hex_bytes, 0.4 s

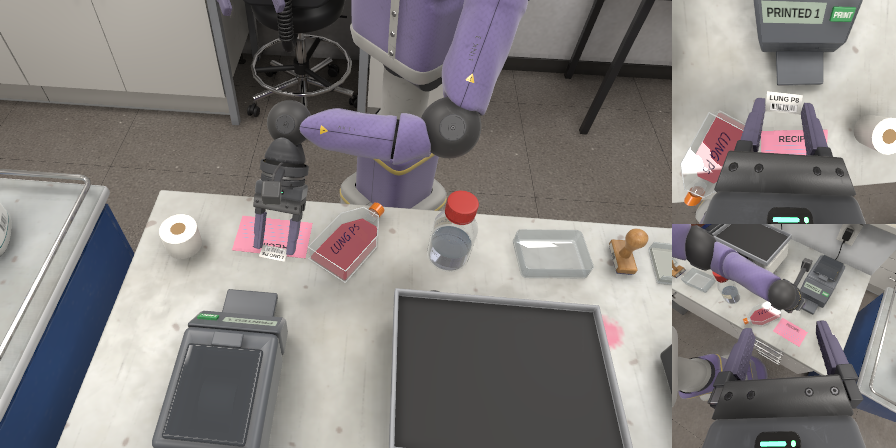R -117 391 694, 32 45 -83, -87 -20 -45, 68. L -91 636 456, -14 78 -61, -97 0 23, 40. Camera 733, 0 79 61, 100 0 0

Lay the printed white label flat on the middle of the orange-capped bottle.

8077F980680080080000053A5106C7628777A7574C
